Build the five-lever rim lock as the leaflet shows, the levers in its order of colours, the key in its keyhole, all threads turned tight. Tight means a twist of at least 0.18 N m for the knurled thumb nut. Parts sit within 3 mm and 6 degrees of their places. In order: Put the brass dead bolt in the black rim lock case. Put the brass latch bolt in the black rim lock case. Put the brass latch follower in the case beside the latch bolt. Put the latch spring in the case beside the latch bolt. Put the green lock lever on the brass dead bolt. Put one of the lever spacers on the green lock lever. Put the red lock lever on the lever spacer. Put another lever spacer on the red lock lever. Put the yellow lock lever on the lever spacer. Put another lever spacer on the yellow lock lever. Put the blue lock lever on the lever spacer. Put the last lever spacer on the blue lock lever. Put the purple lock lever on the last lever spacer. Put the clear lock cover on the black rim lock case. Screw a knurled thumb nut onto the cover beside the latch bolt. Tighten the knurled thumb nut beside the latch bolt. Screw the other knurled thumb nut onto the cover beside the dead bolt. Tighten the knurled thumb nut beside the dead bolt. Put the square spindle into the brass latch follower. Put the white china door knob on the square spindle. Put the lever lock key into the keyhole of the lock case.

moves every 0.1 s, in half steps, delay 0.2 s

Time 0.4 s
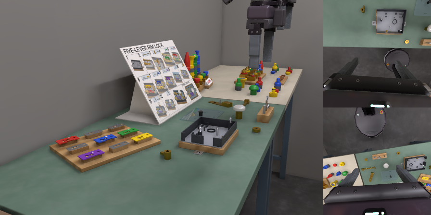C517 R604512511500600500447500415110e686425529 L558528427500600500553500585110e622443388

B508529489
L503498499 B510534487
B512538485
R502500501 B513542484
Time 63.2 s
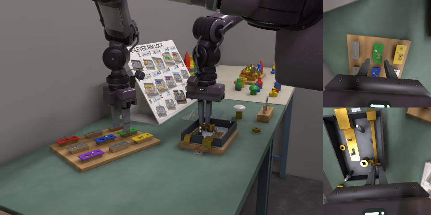C517 R534583477499600501412499548009e591481510 L468581465500600500566500425041e476479398

R503500499500500500510
R503500499500500500506
hold
hold
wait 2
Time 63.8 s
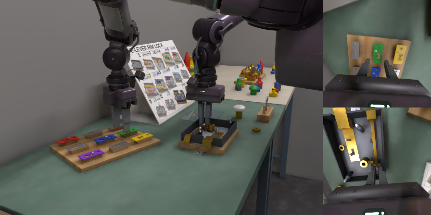C517 R534584477499600501412499548013e591481510 L469581465500600500566500425041e476479398

R503496499 L504496500
R503478499 L508488502
R504462502500502500500 L511484505
R503462511500508500500 L510496503
R504470522500518500500 L505510498
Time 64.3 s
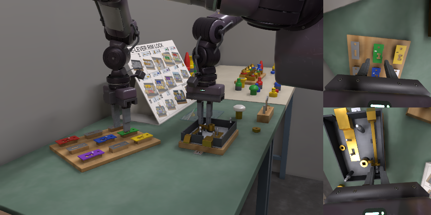C517 R534582477500600501412499548015e591480510 L469580465500600500566500425041e476479398

R503484542500536500500 L503510499
R503496555500552500519
R506502559500562500500
R506504559500566500500
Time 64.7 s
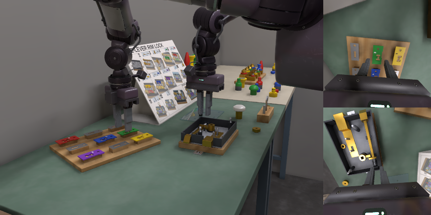C517 R534576482500600501421499561015e595478512 L470581466500600500566500425041e476479399

R506508555500568500500e515506510
R506508555500570500500e511498505
R504508554500570500500e509502505
R504508554500570500500e512516508
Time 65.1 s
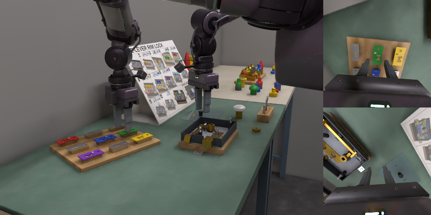C517 R534577495501600500459500591034e600480515 L470581466500600500566500425041e476479399

R505510556502568501500
R507510557502564501500 L503498499
R505510552500554500500
R503508547499542502500
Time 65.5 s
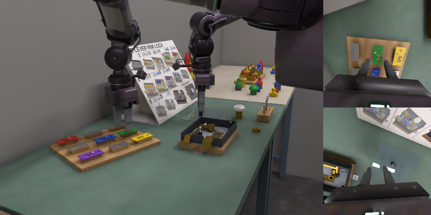C517 R535580508501600500512500599034e603483517 L470581466500600500566500425041e476479399

R505506534500528500500
R503504524502518501500
R502502510
hold
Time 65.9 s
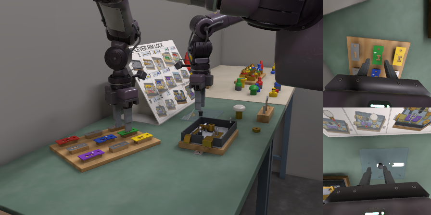C517 R535582518501600499544500590034e605486518 L470581466500600500566500425041e476479398

hold
R503498499
hold
L503504499
L503514499499502502500
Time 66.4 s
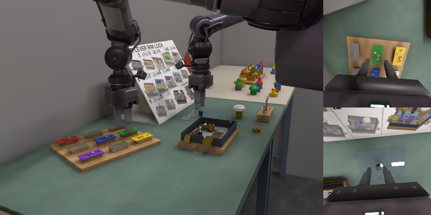C517 R535582520500600500547500588034e605486519 L470581466500600500566500425041e476479398

L501518498
L501516498
L504510497
hold
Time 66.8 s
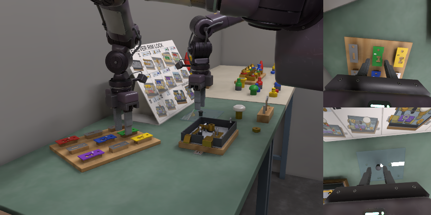C517 R535582520500600500547500588034e605486519 L470584466500600500566500424041e476480399

L503498499
L501498498500500500460
L503498499500500500460
L503498499500500500460
hold
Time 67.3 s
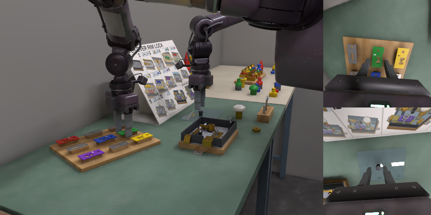C517 R535582520500600500547500588034e605486519 L470586466500600500566500424041e476481400

L503498499500500500469
hold
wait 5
L504480497
L511462497500498500500
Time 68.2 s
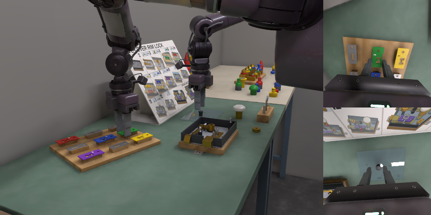C517 R535582520500600500547500588034e605486519 L470586466500600500566500424029e476481400

L540454491500494500500
L572454483500490500500e501474485
L598460476500486500500
L611468472500484500500
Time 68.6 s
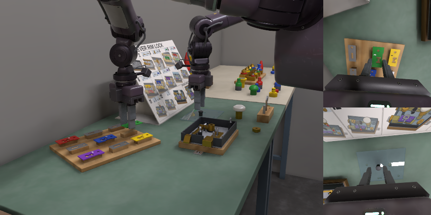C517 R535582520500600500547500588034e605486519 L476578465500600500568500427029e476479397

L617478473500482500500
L617484473498478499500
L620490472498478499500e506498528
L620494472500480500500e509500539
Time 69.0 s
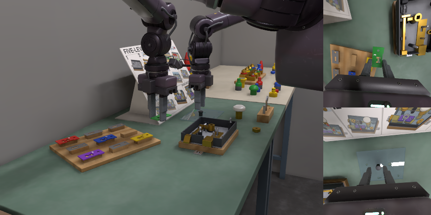C517 R535582520500600500547500588034e605486519 L500572459499600500577501436029e476475394

L615502473501482498500e516498548
L608510474499484497500e525486560
L587518479498488499500e525492560
L562526485500492500500e518512548
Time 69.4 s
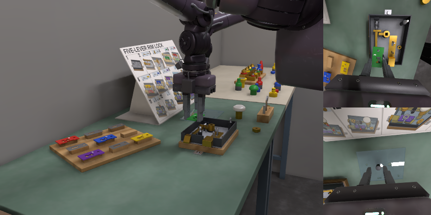C517 R535582520500600500547500588034e605486519 L525572453500600500586501448029e478475402

L533530492e510522530
L511528497e503522515
L501516498e500512504
hold
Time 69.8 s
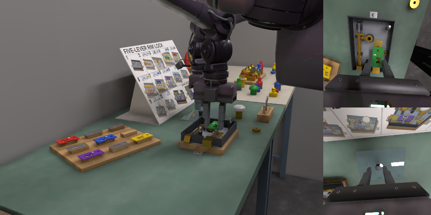C517 R535582520500600500547500588034e605486519 L536578450499600500588500452029e482476412

hold
L501498498
hold
L500504500
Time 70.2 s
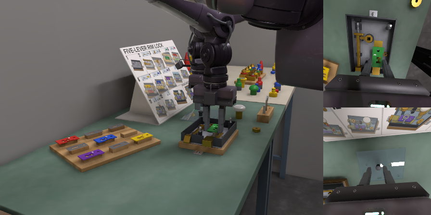C517 R535582520500600500547500588034e605486519 L536579450500600500588500452029e482477413

L502506501500502500500
L502508501
L503510499
L503510499
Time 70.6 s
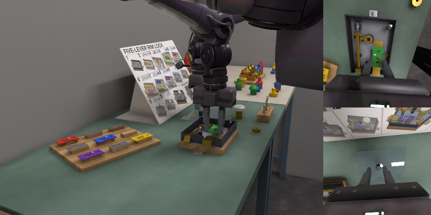C517 R535582520500600500547500588034e605486519 L536580450500600500588500452029e482478413

L501510498
L501510498
L501510498
L503510499
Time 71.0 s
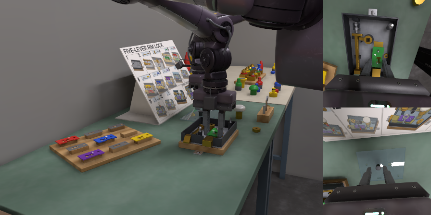C517 R535582520500600500547500588034e605486519 L536583450500600500588500452029e482479414

L503510499
L501506498
hold
L501500498
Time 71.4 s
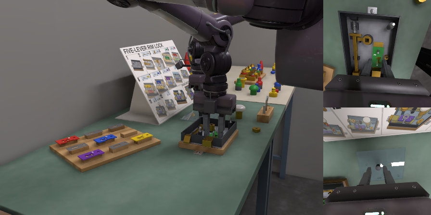C517 R535582520500600500547500588034e605486519 L536585450500600500588500452029e483481415

hold
hold
L503498499500500500510
L503498499500500500505
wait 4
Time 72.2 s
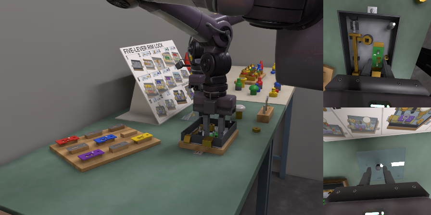C517 R535582520500600500547500588034e605486519 L536585450500600500588500452029e483481415

L501490498
L501474498
L496458498
L493450496500502500500e494466477
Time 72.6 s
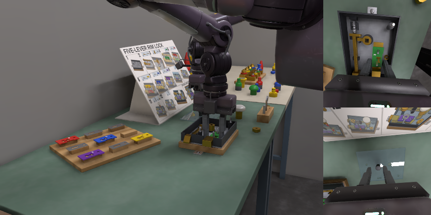C517 R535582520500600500547500588034e605486519 L536585451500600500588500452034e483481415

L474454493500504500500e490468463
L445470490500506500500e477478439
L418486485500510500500
L397498481500514500500
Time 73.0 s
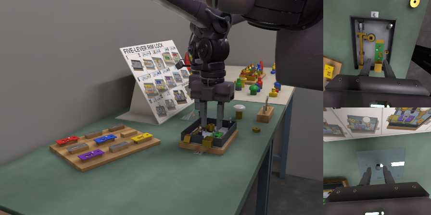C517 R535582520500600500547500588034e605486519 L533575450500600500587500450034e481474409

L387502480500518500500
L384500481500518500500e486502421
L387500480500520500500e494502434
L388502481500520500500e498502447
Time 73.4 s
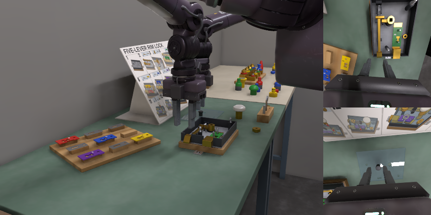C517 R535582520500600500547500588034e605486519 L512574447500600500581500442034e475474390

L387504483499518502500
L389506484499518502500
L400510485501514503500
L420514486501510503500e497522489
